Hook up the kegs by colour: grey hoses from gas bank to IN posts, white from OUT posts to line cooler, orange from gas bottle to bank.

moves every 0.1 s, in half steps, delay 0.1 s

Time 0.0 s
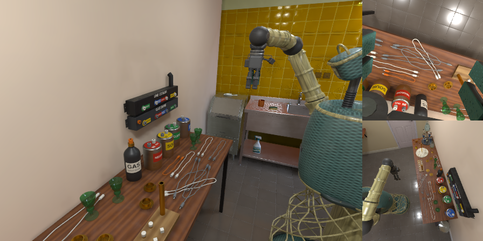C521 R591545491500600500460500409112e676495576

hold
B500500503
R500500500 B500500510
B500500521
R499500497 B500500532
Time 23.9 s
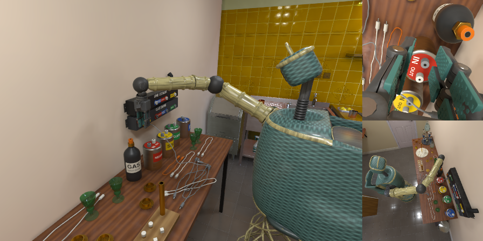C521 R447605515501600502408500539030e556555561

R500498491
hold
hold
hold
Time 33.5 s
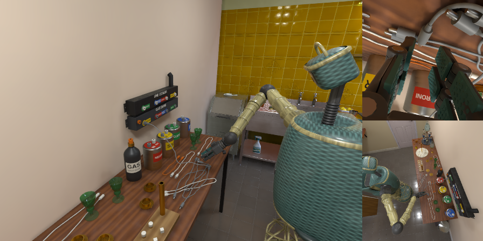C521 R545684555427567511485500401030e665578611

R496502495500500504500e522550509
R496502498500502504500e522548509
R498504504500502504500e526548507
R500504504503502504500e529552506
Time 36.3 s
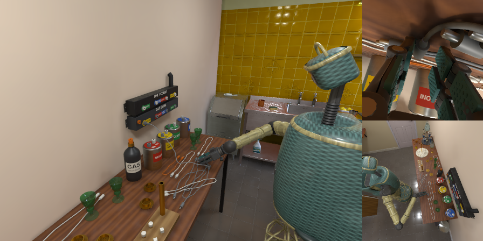C521 R540692555420558516480500402029e689647607

hold
hold
hold
R498474499
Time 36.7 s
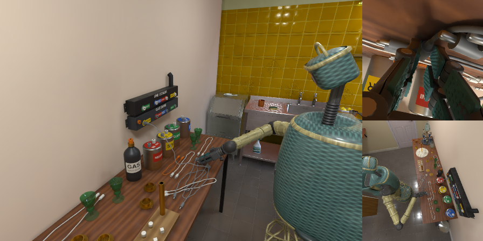C521 R541692555420558516480500402015e689647607

R498446499503498499500
R491422500513492496500
R482410504526484493500e476468512
R475416505540472487500e467472512
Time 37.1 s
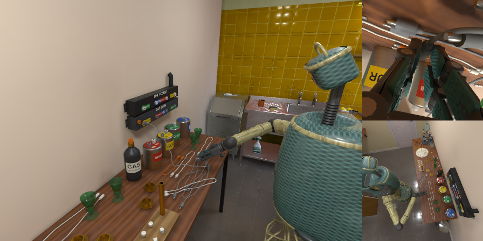C521 R540682555420558517482504402015e688642609

R469426507554462483500e458472512
R467436508562458480500e452472511
R464440508563458479500e449470512
R464442508561456478500e450468510
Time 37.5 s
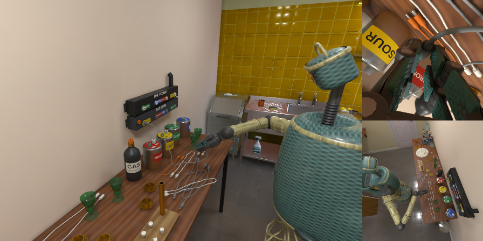C521 R534665557422560519510541409015e679636611

R464444508561456478500e451468508
R462444508561454478500e449464507
R461446509559454477500e450464506
R461446509559454477500e451462504
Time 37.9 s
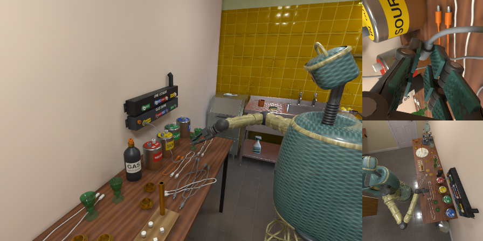C521 R526653559425563522544571445015e668629613

R461448509558454476500e452464502
R460448511559452474500e450458501
R457450514559452474500e453458500
R456450515559452474500e452460498
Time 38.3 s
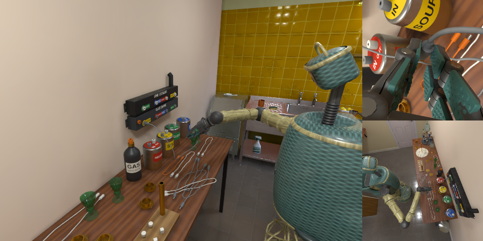C521 R517642561429566525567574499015e657620613

R455454517556452475500e454456497
R454464524555452472500e458458494
R452474532555452472500e462462496
R451494538555450472500e468470497
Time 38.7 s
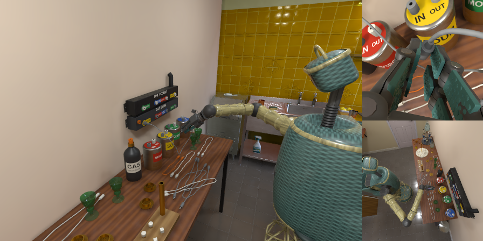C521 R507633566432568528570549551015e648611613

R455520540552452473500
R454524541544458476500
R451524538535464480500e468492492
R453518530524478488500e468502492
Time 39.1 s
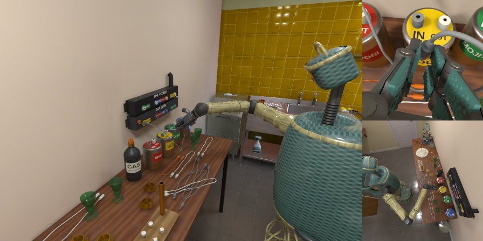C521 R497635574435570531552510585015e641605611

R458512521512488495500
R477508510505496498500
hold
hold
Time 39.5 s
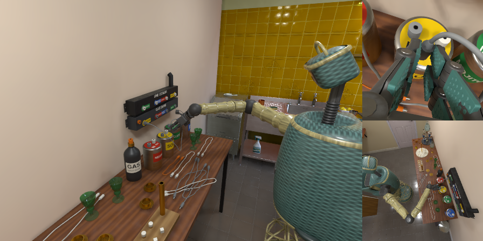C521 R488638579436570532542497591015e635605610

hold
hold
R498500499
hold
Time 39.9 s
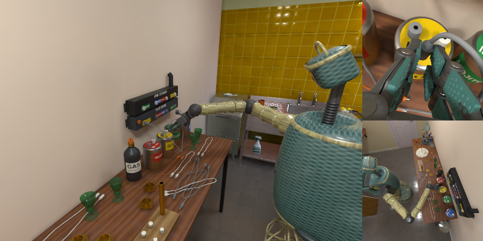C521 R488638579436570532542497591015e635605610

hold
hold
hold
hold
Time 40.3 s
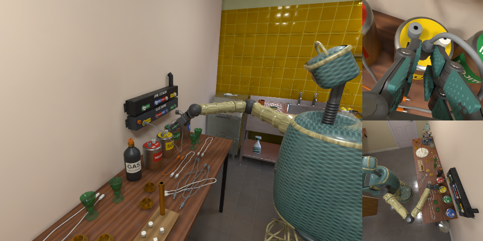C521 R488638579436570532542497591015e635605610

R498498499
R481500502
R461502505
R446502508e457504487
R444502509e452506484
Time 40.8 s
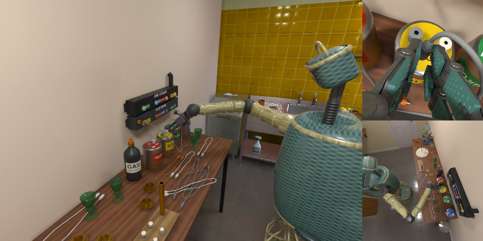C521 R484638580436570532542497591015e631605609

R448504509502500501500e458502485
R456506507e463502488
R474512502e477510493
R491514500
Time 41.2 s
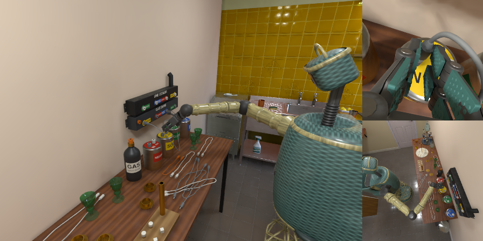C521 R473639582436570532542497591015e622606605

R500520500
R500512500
R500512500501500498500
R501512498
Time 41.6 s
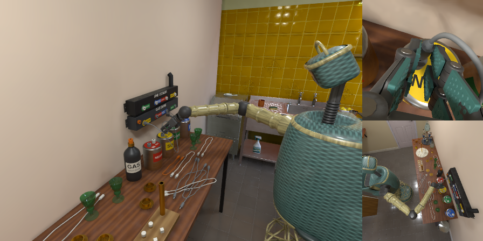C521 R471643582436570532542497591015e621607605

R501514498499500497500
R500518500497500496500
R499518502
hold
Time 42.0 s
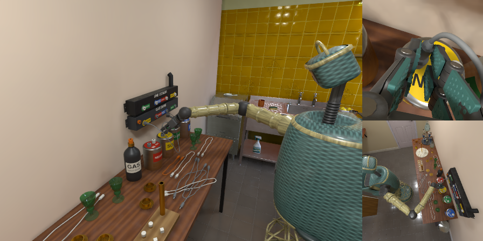C521 R471644582436569533542496591015e621607605

R500516500498500495500
R500510500
hold
hold
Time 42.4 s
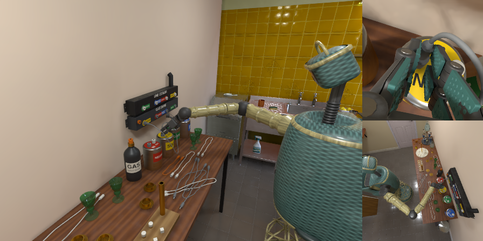C521 R471645582436570532542496591015e621608605

hold
hold
R500518500
R499526502498500495500
R499534502497500492500
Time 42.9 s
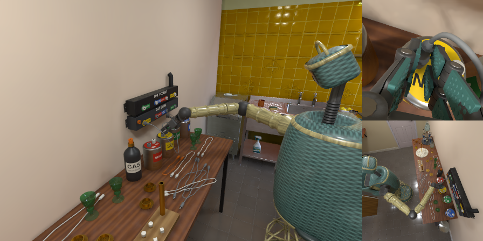C521 R471645582436570532542496591015e621608605

R498540504496500491500
R500546504494500490500
R499550506
R499550506
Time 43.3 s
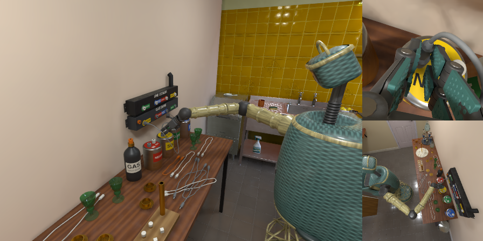C521 R471646582436570532541497591015e621608605

R498542504497502489500
hold
hold
hold
